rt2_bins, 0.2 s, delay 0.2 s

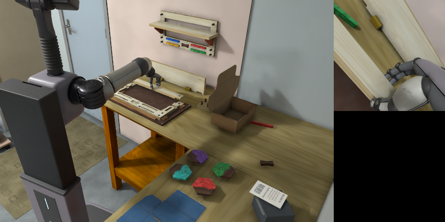R 687 -132 947, -2 -5 -100, 97 -26 0, 34, tips 15 15 105, 20 62 105, 6 61 105, -8 37 47. Base. Camera -695 -841 1728, 77 35 -53, 42 -91 1

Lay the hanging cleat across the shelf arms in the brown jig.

0 128 128 128 128 128 128 194 128 128 128 128 128 128 128 128 128 128 128 128 128 128 128
